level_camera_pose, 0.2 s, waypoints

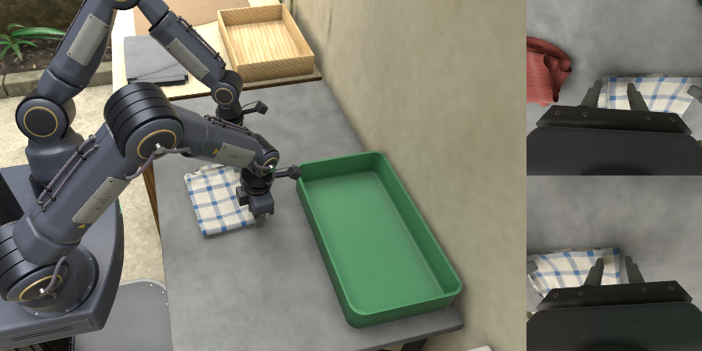R -14 864 683, -3 100 9, 32 9 -94, 39. L -74 863 866, 4 99 -11, 32 -12 -94, 48. Base. Camera 1714, 0 73 69, 100 0 0
R497716421497600509532509406039 L482716467504599489532488406048 B500500500

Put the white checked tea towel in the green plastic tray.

R497720422497600509533509406026 L481720467505599488533487407036
